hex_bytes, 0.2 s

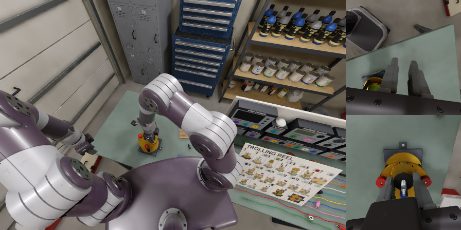R -122 730 310, -1 100 0, -13 0 -99, 36. L -410 655 211, -1 100 0, -67 -1 74, 22. Base. Camera 896, 0 84 54, 100 0 0

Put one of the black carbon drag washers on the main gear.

7FF8048E4800800800FFF800800800800800800C4C800800800
